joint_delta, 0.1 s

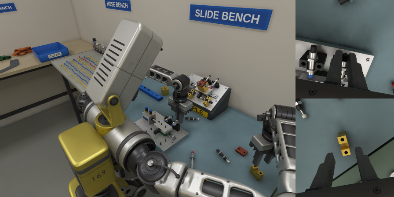R joints 109 70 -98 101 -82 98 -32, 418 -366 86, 0 1 -100, 89 -46 -1, 36. L joints 104 17 -96 101 -77 86 -97, 392 8 60, 0 -1 -100, 1 -100 1, 11. Torso joints 324. Base. Camera -136 -461 659, 49 67 -55, 78 -62 -6

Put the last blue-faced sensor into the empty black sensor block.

L490512499510491483504489 B500500500
